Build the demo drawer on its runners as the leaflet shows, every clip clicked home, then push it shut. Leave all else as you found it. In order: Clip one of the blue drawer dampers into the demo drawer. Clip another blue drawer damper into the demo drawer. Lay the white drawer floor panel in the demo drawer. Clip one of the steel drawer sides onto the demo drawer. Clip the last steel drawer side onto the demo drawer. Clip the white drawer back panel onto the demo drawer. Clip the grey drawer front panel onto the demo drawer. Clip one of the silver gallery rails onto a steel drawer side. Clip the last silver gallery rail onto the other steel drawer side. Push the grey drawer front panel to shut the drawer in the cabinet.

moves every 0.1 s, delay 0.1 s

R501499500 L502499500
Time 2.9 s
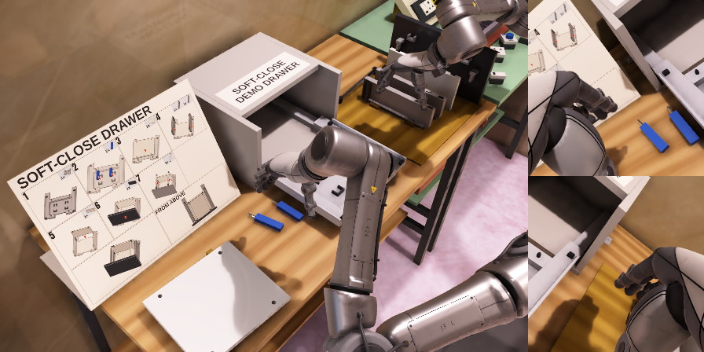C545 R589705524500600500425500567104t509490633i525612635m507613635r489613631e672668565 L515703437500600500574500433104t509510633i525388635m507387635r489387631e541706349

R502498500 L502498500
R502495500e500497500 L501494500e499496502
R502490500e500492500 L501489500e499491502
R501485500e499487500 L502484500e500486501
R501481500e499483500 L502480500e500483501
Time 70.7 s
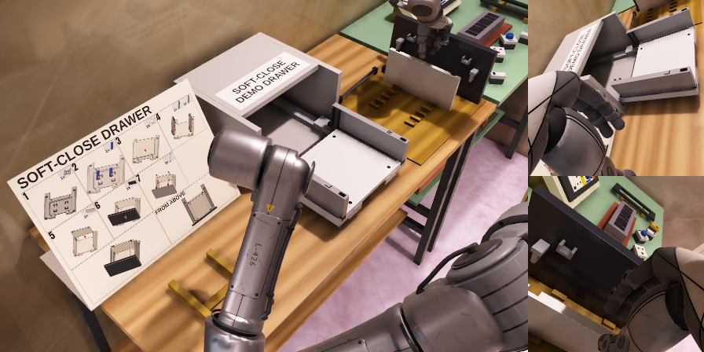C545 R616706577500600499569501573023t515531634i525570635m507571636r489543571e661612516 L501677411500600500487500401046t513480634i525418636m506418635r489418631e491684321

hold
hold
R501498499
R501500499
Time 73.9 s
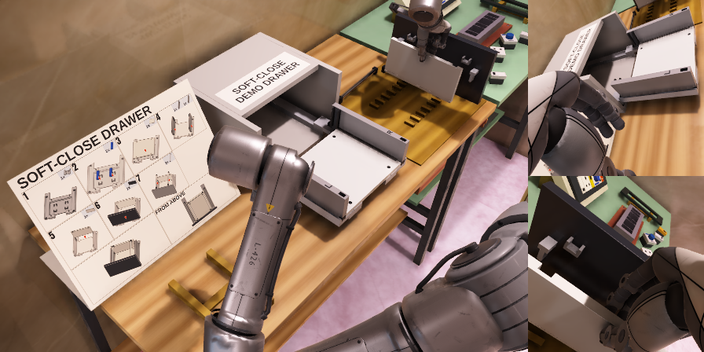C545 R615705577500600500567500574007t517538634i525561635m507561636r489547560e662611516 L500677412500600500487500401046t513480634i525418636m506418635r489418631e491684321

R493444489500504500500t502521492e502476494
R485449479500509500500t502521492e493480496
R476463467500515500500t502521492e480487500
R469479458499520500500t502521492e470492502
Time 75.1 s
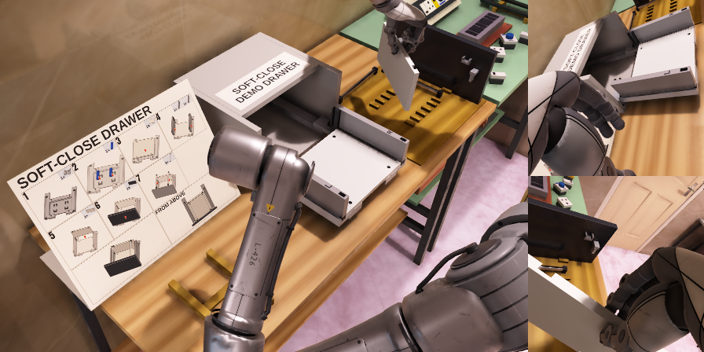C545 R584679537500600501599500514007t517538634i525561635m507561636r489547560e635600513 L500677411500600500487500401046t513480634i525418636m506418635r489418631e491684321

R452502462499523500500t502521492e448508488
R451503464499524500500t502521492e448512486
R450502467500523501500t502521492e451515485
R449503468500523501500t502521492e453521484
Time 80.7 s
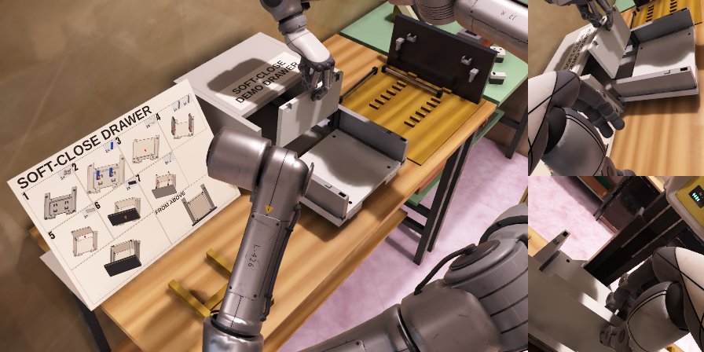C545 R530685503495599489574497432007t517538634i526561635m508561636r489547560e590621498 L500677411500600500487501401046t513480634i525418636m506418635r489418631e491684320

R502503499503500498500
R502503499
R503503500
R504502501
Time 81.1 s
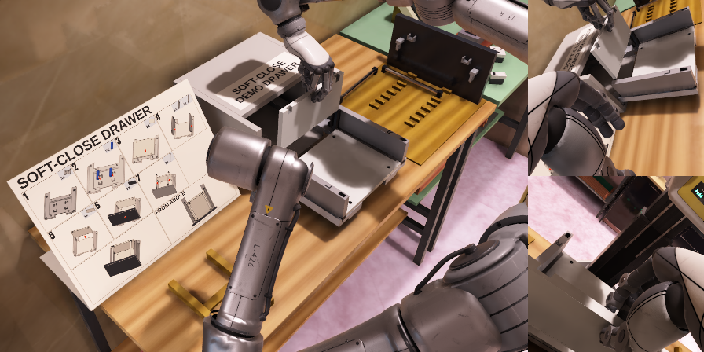C545 R530687503497600493574497432007t517538634i526561635m508561636r489547560e589621497 L500677411500600500487500401046t513480634i525418636m506418635r489418631e491684321

R503503500
R502503499
R500503498501500499500
R500503497502500498500
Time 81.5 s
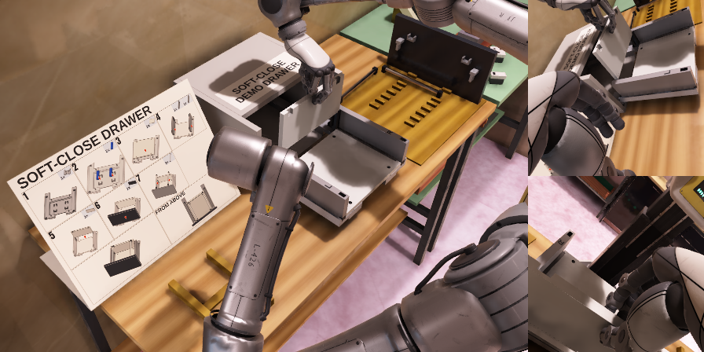C545 R530689504497600493574497432007t517538634i526561635m508561636r489547560e589622498 L500677411500600500487500401046t513480634i525418636m506418635r489418631e491684320

hold
hold
R502498499
hold
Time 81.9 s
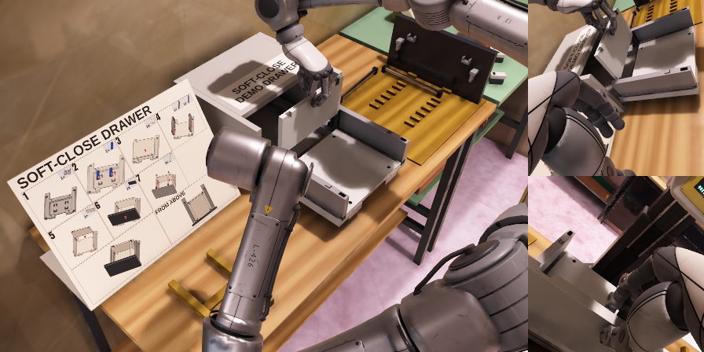C545 R530690503499600494574497432007t517538634i526561635m508561636r489547560e588623496 L500677411500600500487500401046t513480634i525418636m506418635r489418631e491684320

R502499499
R501504499
R501510499501500499500
R501516499
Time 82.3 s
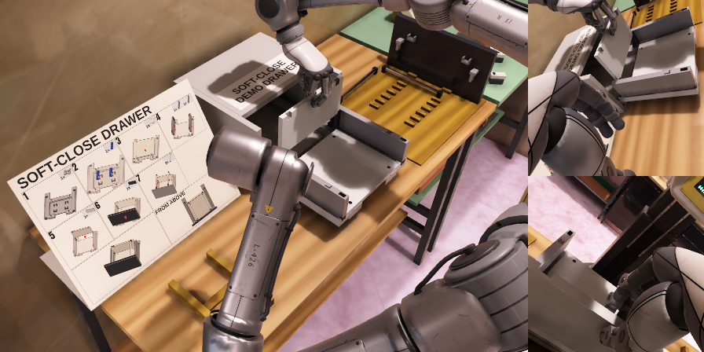C545 R530691503499600494574497432007t517538634i526561635m508561636r489547560e587624496 L500677411500600500487500401046t513480634i525418636m506418635r489418631e491684320

R502519499
R503522499
R503521499
R502518499
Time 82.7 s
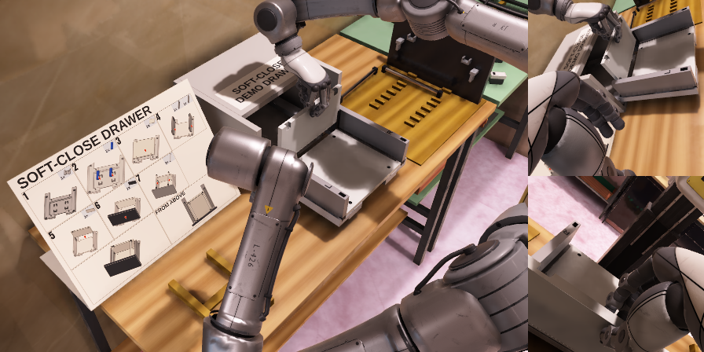C545 R530699503500600495574497432007t517538634i526561635m508561636r489547560e586629495 L500677411500600500487500401046t513480634i525418636m506418635r489418631e491684320

R502514499
R502510499
R502507499
hold
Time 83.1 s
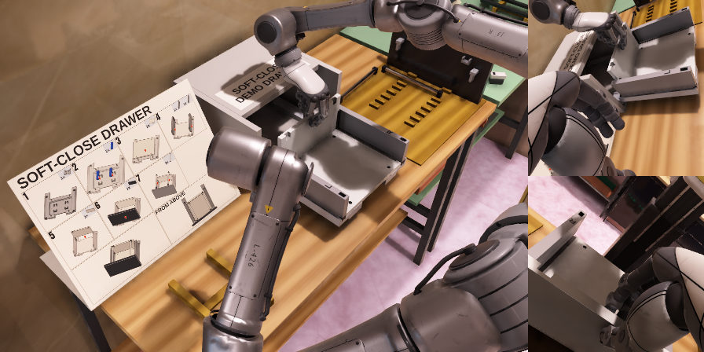C545 R530705503500600495573497432007t517538634i526561635m508561636r489547560e585633494 L500677411500600500487500401046t513480634i525418636m506418635r489418631e491684320

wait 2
Rt504516495i498493498m498491496
Rt501505498i499498499m499497498
Rt500499500i500500499m501500500
R502499499i500501500m501501500
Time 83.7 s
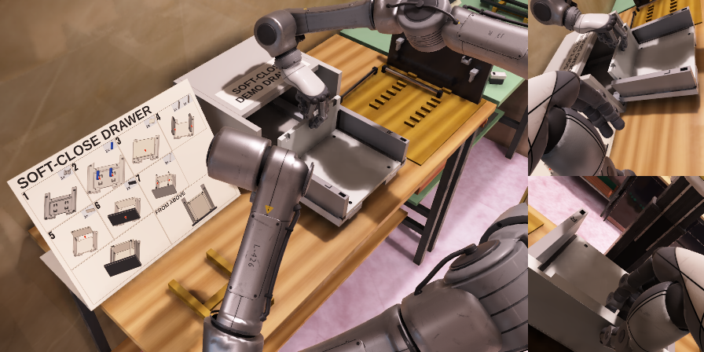C545 R530706503500600495574497432008t516538634i526562635m507562636r489547560e585634494 L500677411500600500487500401046t513480634i525418636m506418635r489418631e491684321

hold
Rt500499500i500501500m500501500
Rt500497500i500503500m500503500
R502498499t500498500i500502500m500502500
R503490499t499496500i500504500m500505500r500499502
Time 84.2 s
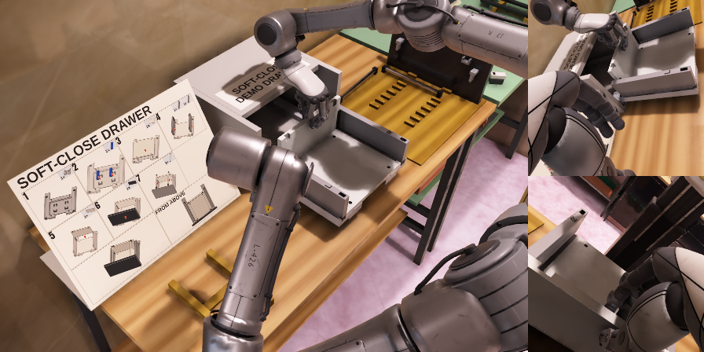C545 R530706503500600495574497432014t516535634i526565635m508565636r489547560e585634494 L500677411500600500487500401046t513480634i525418636m506418635r489418631e491684321

R504479500500499500500t499494500i500507500m499508499r500498505
R510470504500497501500t499494500i500507500r500499506
R519468510500494501500r500499506
R533476518500488500500t500499500r500499505
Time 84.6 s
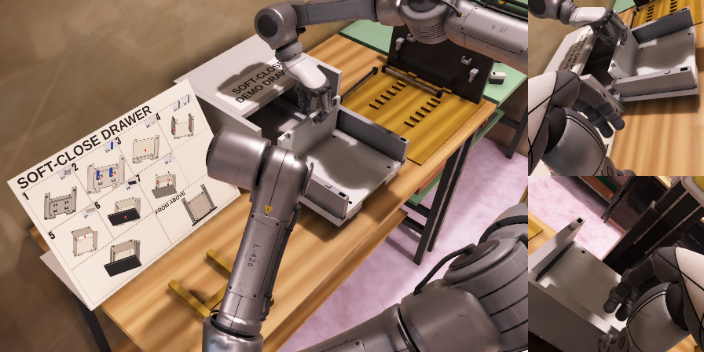C545 R531699504500600495575497434026t515529634i526571635m507572635r489545565e587629496 L500677411500600500487501401046t513480634i525418636m506418635r489418631e491684321

R544486525500484500500r500499504e526477518
R550494530500482500500e531478518
R552497531501481500500
R552498530501481499500
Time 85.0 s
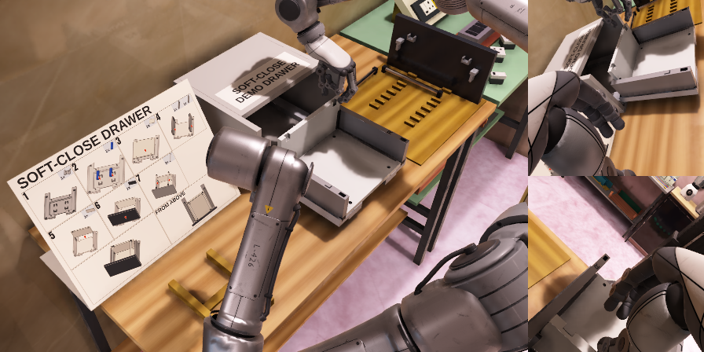C545 R546692513499600496587499450029t515528634i526573635m507573635r489544571e599617504 L500677411500600501487501401046t513480634i525418636m506418635r489418631e491684320

R551497530501481499500
R551498531500481499500
R551498533500481499500
R549498535501481500500
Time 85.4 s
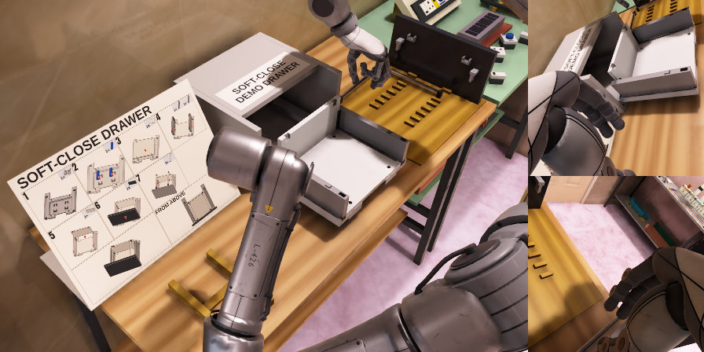C545 R569692527500600497598499478029t515528634i526573635m507573635r489544571e619608511 L500677411500600501487501401046t513480634i525418636m506418635r489418631e491684320

R548498536501480500500e532487506
R547498537501480499500
R545497538501480499500
R543497540501480500500
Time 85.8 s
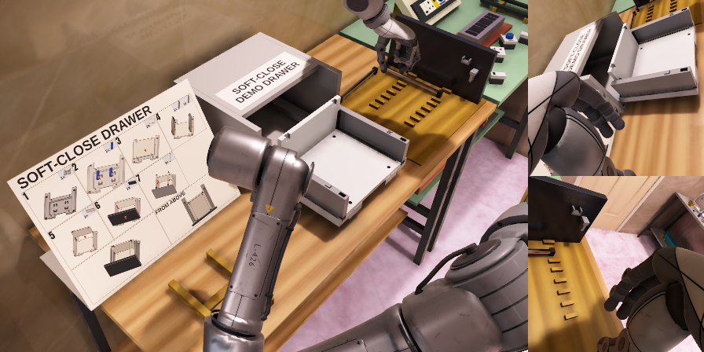C545 R586692540501600497600499502029t515528634i526573635m507573635r489544571e630604513 L500677411500600500487500401046t513480634i525418636m506418635r489418631e491684321

R542498541501480500500
R541498543501480500500
R540498544501480500500
R539497545501480500500e527497499
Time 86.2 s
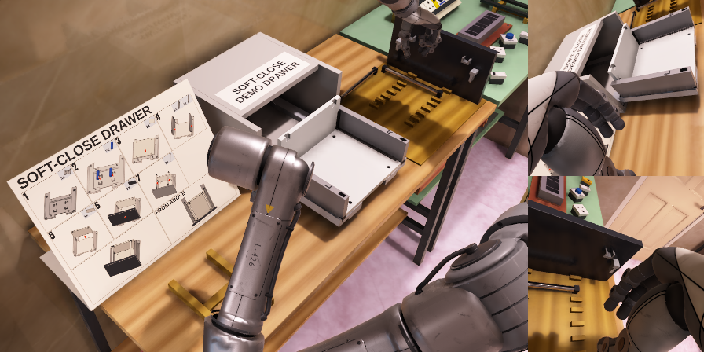C545 R605691560501600498594500534029t515528634i526573635m507573635r489544571e649601514 L500677411500600500487500401046t513480634i525418636m506418635r489418631e491684321

R538497545502481501500
R537497546502481501500
R536497546502480501500
R535497545502481500500
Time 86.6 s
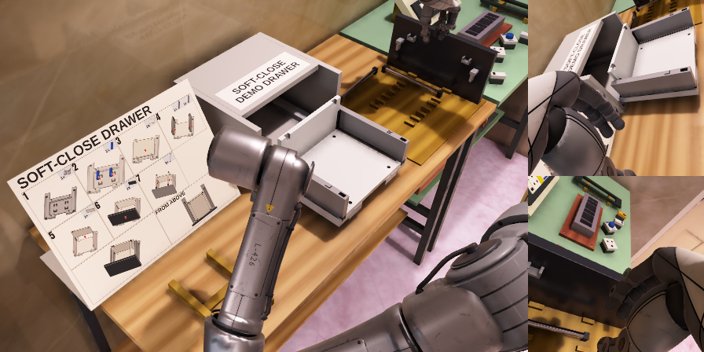C545 R618690576501600499584500555029t515528634i526573635m507573635r489544571e657601514 L500677411500600500487500401046t513480634i525418636m506418635r489418631e491684320

R532498540502483500500
R522504527501488501500
R512508514501494501500
R503506504
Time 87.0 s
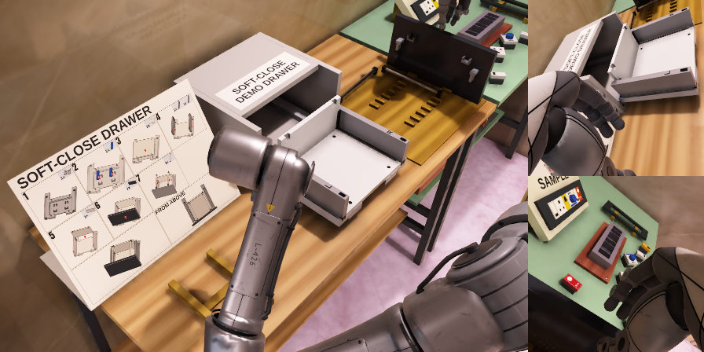C545 R631691592500600499568501574029t515528634i526573635m507573635r489544571e666604513 L501677412500600500487500401046t513480634i525418636m506418635r489418631e491684320

R500501500501499500500
hold
hold
hold
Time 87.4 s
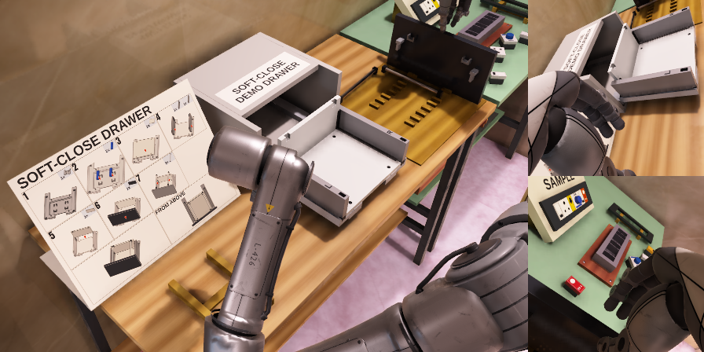C545 R631693593500600499567500574029t515528634i526573635m507573635r489544571e666605514 L500677411500600500487500401046t513480634i525418636m506418635r489418631e491684321

hold
R499498498
R498498498
hold
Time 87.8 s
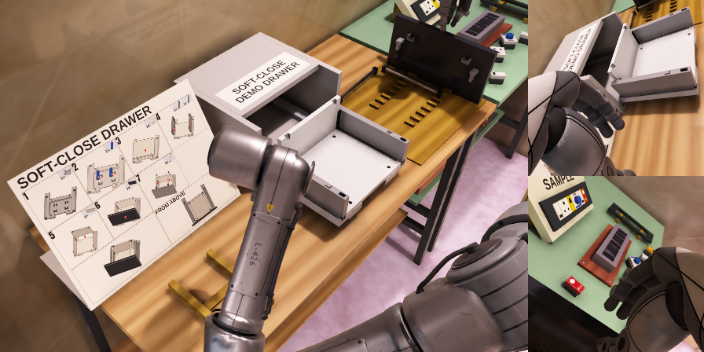C545 R631693593500600500567500574029t515528634i526573635m507573635r489544571e666605514 L500677412500600500487500401046t513480634i525418636m506418635r489418631e491684321

hold
hold
R500507498
R500516498500501500500t500502500i500499500m500499500
R500521499t501505500i500496500m500495500
